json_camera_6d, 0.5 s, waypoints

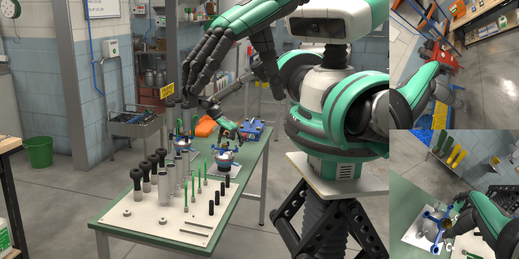R 170 61 1704, 2 94 34, 94 10 -33, 92, tips 15 -7 124, 24 100 126, 6 100 125, -10 40 66, -21 39 59. L 54 -48 464, 1 94 33, 99 -5 10, 96, tips 15 12 123, 21 -106 124, 4 -106 125, -13 -107 122, -28 -104 102. Base. Camera 780, -1 -94 -34
{"right": {"position": [0.170, 0.061, 1.704], "rotation": [0.349, -0.326, 0.878, 0.937, 0.102, -0.334], "gripper": 0.092, "thumb": [0.015, -0.007, 0.124], "index": [0.024, 0.100, 0.126], "middle": [0.006, 0.100, 0.125], "ring": [-0.010, 0.040, 0.066], "little": [-0.021, 0.039, 0.059]}, "left": {"position": [0.054, -0.048, 0.464], "rotation": [-0.114, -0.327, 0.938, 0.993, -0.047, 0.104], "gripper": 0.096, "thumb": [0.015, 0.012, 0.123], "index": [0.021, -0.106, 0.124], "middle": [0.004, -0.106, 0.125], "ring": [-0.013, -0.107, 0.122], "little": [-0.028, -0.104, 0.102]}, "base": [0.000, 0.000, 0.000]}

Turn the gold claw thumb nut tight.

{"right": {"position": [0.189, 0.075, 1.711], "rotation": [0.351, -0.325, 0.878, 0.936, 0.101, -0.337], "gripper": 0.093, "thumb": [0.015, -0.007, 0.124], "index": [0.024, 0.100, 0.125], "middle": [0.006, 0.100, 0.125], "ring": [-0.010, 0.040, 0.066], "little": [-0.021, 0.039, 0.059]}, "left": {"position": [0.053, -0.047, 0.464], "rotation": [-0.114, -0.327, 0.938, 0.993, -0.047, 0.104], "gripper": 0.096, "thumb": [0.015, 0.012, 0.123], "index": [0.021, -0.106, 0.124], "middle": [0.004, -0.106, 0.125], "ring": [-0.013, -0.107, 0.122], "little": [-0.028, -0.104, 0.102]}, "base": [0.000, 0.000, 0.000]}
